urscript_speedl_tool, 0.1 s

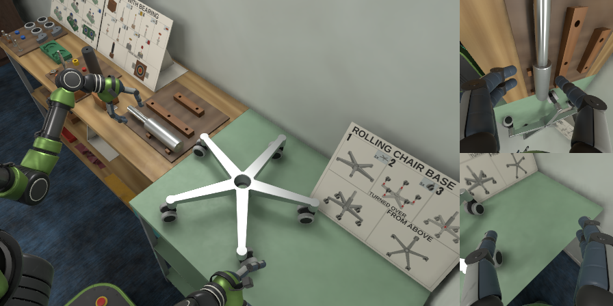R 78 889 275, 81 57 12, 15 0 -99, 126, tips 0 -75 146, 12 74 147, -12 74 147. L -363 925 928, 43 90 0, 74 -35 58, 62, tips 0 40 146, 12 -39 146, -12 -39 146. Base. Camera 1033, -1 78 62, 100 1 0

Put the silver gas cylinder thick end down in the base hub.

speedl(in_tool([0.000, 0.000, 0.000, 0.00, 0.00, 0.00]), a=5) # right
rq_move(0) # right
set_thumb([0.000, 0.000, 0.000]) # right
set_index([0.000, 0.000, 0.000]) # right
set_middle([0.000, 0.000, 0.000]) # right
speedl(in_tool([0.084, 0.046, 0.017, 0.13, -0.09, -0.42]), a=5) # left
rq_move(129) # left
set_thumb([0.000, 0.000, 0.000]) # left
set_index([0.000, 0.000, 0.000]) # left
set_middle([0.000, 0.000, 0.000]) # left
set_base([0.000, 0.000, 0.00])
